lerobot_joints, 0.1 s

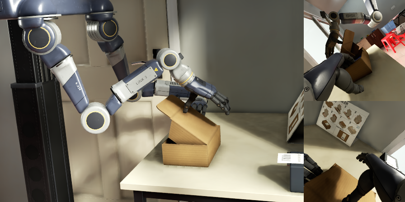R joints -24 30 -4 90 4 -81 23, 518 54 153, -6 27 -96, 98 20 -1, 96, tips 15 -23 116, 21 117 117, 4 118 119, -12 118 115, -28 115 94. L joints 58 28 -49 60 95 -97 -103, 433 187 52, 8 -61 -79, -7 78 -62, 77, tips 15 -3 125, 21 -95 124, 4 -95 124, -12 -93 122, -27 -91 108. Torso joints 589. Base. Camera 817 -1288 498, -34 92 -21, 94 33 -7
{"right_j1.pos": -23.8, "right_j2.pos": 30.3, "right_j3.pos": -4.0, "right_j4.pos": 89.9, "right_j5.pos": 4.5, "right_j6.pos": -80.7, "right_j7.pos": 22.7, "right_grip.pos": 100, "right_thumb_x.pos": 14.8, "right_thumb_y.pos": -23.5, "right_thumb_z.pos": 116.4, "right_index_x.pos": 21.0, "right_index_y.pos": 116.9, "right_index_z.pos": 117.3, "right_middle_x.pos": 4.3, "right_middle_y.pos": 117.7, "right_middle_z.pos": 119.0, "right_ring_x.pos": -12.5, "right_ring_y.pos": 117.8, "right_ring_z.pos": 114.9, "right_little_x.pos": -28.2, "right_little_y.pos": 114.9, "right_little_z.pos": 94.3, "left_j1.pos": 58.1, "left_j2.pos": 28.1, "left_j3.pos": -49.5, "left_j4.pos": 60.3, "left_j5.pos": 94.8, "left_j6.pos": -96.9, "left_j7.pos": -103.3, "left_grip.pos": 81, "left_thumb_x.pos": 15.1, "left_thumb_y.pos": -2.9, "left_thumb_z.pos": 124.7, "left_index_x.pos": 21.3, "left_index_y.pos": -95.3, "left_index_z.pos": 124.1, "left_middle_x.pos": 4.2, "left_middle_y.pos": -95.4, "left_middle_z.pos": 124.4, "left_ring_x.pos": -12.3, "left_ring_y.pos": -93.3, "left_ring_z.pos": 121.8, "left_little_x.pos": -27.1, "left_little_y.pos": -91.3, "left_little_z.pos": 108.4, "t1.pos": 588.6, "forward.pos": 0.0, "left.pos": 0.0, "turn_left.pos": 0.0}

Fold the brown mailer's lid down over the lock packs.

{"right_j1.pos": -29.3, "right_j2.pos": 29.8, "right_j3.pos": -8.4, "right_j4.pos": 87.0, "right_j5.pos": -7.9, "right_j6.pos": -81.1, "right_j7.pos": 31.9, "right_grip.pos": 100, "right_thumb_x.pos": 16.0, "right_thumb_y.pos": -24.2, "right_thumb_z.pos": 116.0, "right_index_x.pos": 20.9, "right_index_y.pos": 116.4, "right_index_z.pos": 117.7, "right_middle_x.pos": 4.3, "right_middle_y.pos": 116.9, "right_middle_z.pos": 118.6, "right_ring_x.pos": -12.5, "right_ring_y.pos": 117.6, "right_ring_z.pos": 115.0, "right_little_x.pos": -28.1, "right_little_y.pos": 115.4, "right_little_z.pos": 93.9, "left_j1.pos": 57.7, "left_j2.pos": 28.1, "left_j3.pos": -50.4, "left_j4.pos": 59.9, "left_j5.pos": 92.2, "left_j6.pos": -95.5, "left_j7.pos": -103.0, "left_grip.pos": 65, "left_thumb_x.pos": 15.2, "left_thumb_y.pos": -2.9, "left_thumb_z.pos": 124.7, "left_index_x.pos": 20.4, "left_index_y.pos": -76.3, "left_index_z.pos": 126.1, "left_middle_x.pos": 4.2, "left_middle_y.pos": -78.4, "left_middle_z.pos": 125.4, "left_ring_x.pos": -12.3, "left_ring_y.pos": -91.5, "left_ring_z.pos": 122.0, "left_little_x.pos": -27.7, "left_little_y.pos": -92.5, "left_little_z.pos": 108.5, "t1.pos": 587.4, "forward.pos": 0.0, "left.pos": 0.0, "turn_left.pos": 0.0}
